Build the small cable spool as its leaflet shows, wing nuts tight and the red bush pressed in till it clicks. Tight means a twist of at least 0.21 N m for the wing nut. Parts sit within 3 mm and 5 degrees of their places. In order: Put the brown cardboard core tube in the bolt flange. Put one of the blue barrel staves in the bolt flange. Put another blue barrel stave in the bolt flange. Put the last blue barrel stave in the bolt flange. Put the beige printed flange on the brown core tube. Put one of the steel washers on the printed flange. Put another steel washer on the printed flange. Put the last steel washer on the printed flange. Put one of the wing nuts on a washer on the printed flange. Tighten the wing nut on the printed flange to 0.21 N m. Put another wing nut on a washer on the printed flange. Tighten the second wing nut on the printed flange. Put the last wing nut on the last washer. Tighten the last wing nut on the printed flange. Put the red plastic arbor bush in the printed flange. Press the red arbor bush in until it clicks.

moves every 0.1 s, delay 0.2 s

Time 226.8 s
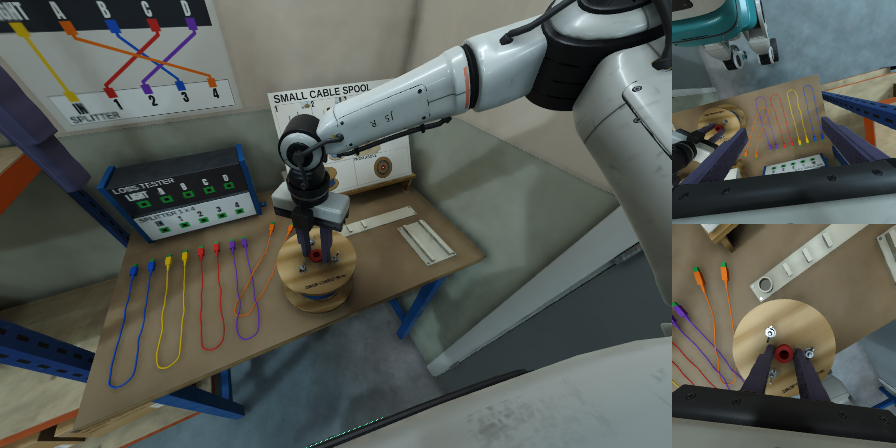C546 R488604325500600501594500466036e557508313 L422531288500600500404500472128e388483224

R501467496500500500540
R502460491500500500540
R502459482500500500540
R503463475
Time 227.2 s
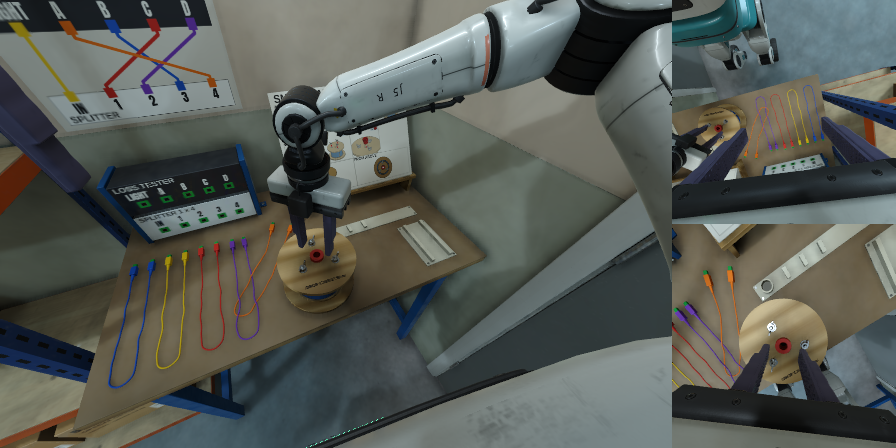C546 R489590323500600501594500466071e560501310 L422531288500600500404500472128e388483224

R504472476
R503481482
R501491490
R500498497
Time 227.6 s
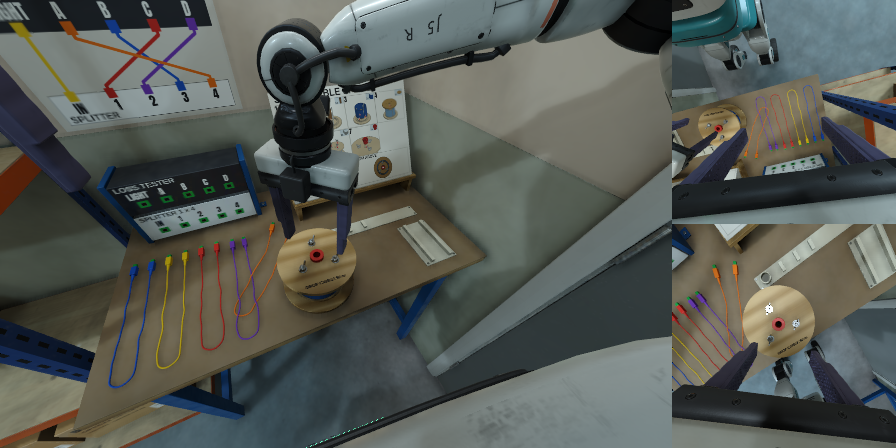C546 R490577313500600502594501466090e563494306 L422531288500600500404500472128e388483224

R500500500499500500500
hold
hold
hold
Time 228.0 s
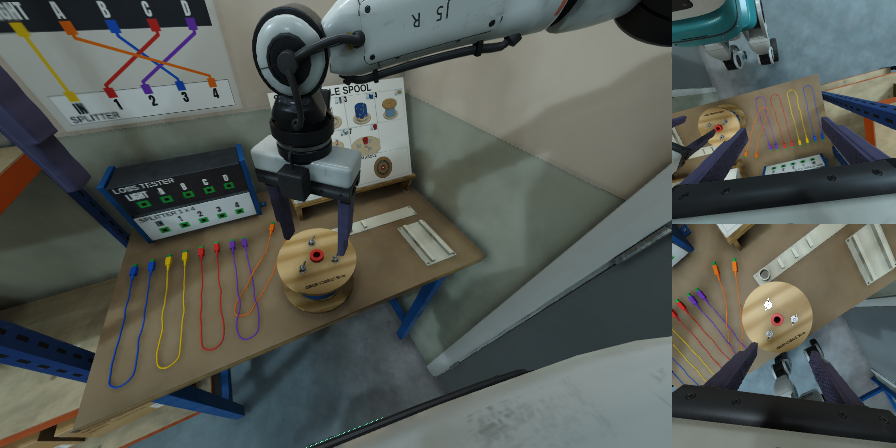C546 R490576312500600501594500466090e564494306 L422531288500600500404500472128e388483224

hold
hold
hold
hold
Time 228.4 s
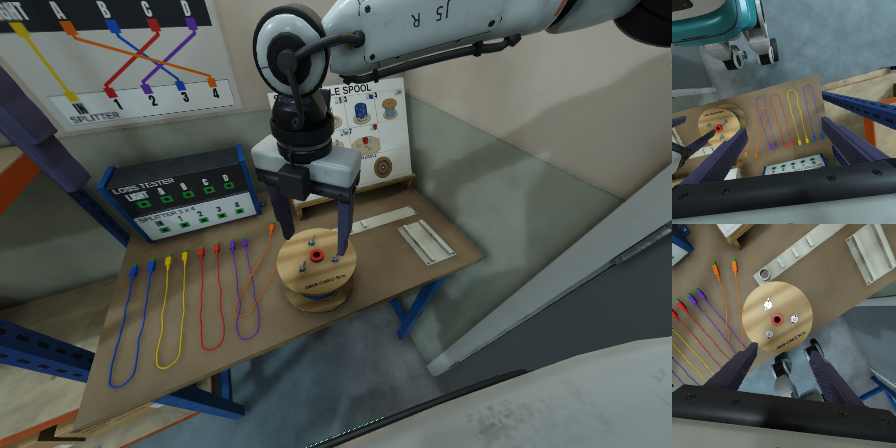C546 R490576312500600501594500466090e564494306 L422531288500600500404500472128e388483224

hold
hold
hold
hold
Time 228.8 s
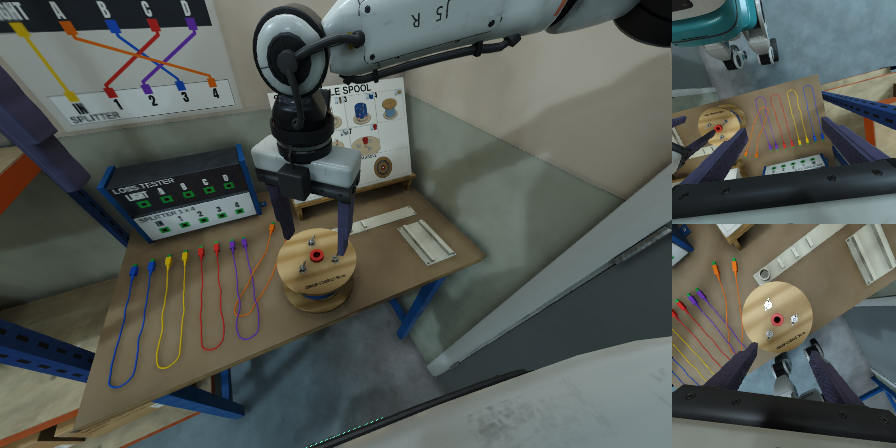C546 R490576312500600501594500466090e564494306 L422531288500600500404500472128e388483224

done
